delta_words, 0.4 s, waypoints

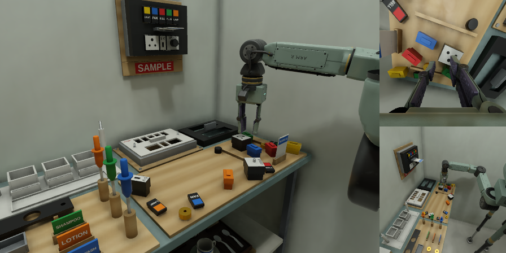R 197 257 733, 2 100 5, -83 -1 56, 33. Base. Camera 343, 0 32 95, 100 1 0

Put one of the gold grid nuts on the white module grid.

R right 57 down 25 tipnear 3 ccw 3 tipleft 1
